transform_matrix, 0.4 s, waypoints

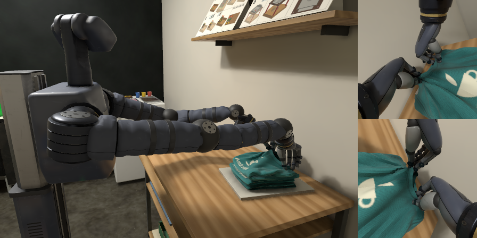R 787 -24 876, 14 -5 -99, 73 68 7, 0, tips 15 38 125, 22 52 126, 5 54 126, -13 47 122, -28 49 110. L 780 69 910, 29 -13 -95, -77 55 -31, 0, tips 15 -45 125, 22 -55 127, 5 -44 124, -13 -47 122, -28 -49 109. Base. Camera 204 -758 1300, 19 95 -26, 98 -20 -1
right matrix: -0.668 0.731 0.138 0.787 0.732 0.679 -0.051 -0.024 -0.131 0.067 -0.989 0.876; gripper: 0.000; thumb: 0.015 0.038 0.125; index: 0.022 0.052 0.126; middle: 0.005 0.054 0.126; ring: -0.013 0.047 0.122; little: -0.028 0.049 0.110
left matrix: -0.566 -0.771 0.291 0.780 -0.822 0.553 -0.133 0.069 -0.059 -0.315 -0.947 0.910; gripper: 0.000; thumb: 0.015 -0.045 0.125; index: 0.022 -0.055 0.127; middle: 0.005 -0.044 0.124; ring: -0.013 -0.047 0.122; little: -0.028 -0.049 0.109
base: 0.000 0.000 0.000

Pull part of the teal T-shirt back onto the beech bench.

right matrix: -0.647 0.745 0.164 0.785 0.754 0.657 -0.011 -0.024 -0.116 0.116 -0.986 0.894; thumb: 0.020 0.081 0.101; index: 0.018 0.028 0.114; middle: 0.005 0.041 0.119; ring: -0.013 0.048 0.122; little: -0.028 0.050 0.109
left matrix: -0.565 -0.772 0.291 0.778 -0.823 0.553 -0.133 0.069 -0.058 -0.315 -0.947 0.918; thumb: 0.021 -0.086 0.101; index: 0.019 -0.027 0.114; middle: 0.005 -0.036 0.119; ring: -0.013 -0.046 0.122; little: -0.028 -0.048 0.109
base: 0.000 0.000 0.001
